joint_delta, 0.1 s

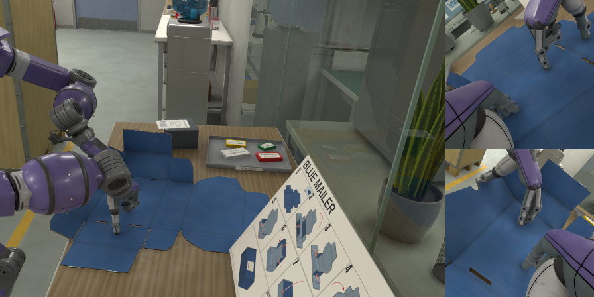R joints 93 43 -74 86 100 -60 -53, 528 -113 16, 2 1 -100, 9 100 1, 56, tips 13 -2 124, 12 93 125, 6 44 73, -10 40 65. L joints 88 37 -83 125 28 -85 77, 445 44 17, -3 0 -100, -99 15 3, 96, tips 9 26 116, 21 -105 124, 3 -109 123, -12 -107 122. Torso joints 383. Base. Camera 714 -983 636, 6 90 -42, 100 -3 8

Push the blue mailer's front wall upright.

R529509493520507477524455t504538497i505465497m500500497r500500497 L497497485483489514508484t508464511i500499500m501504502r500500500 B500500500
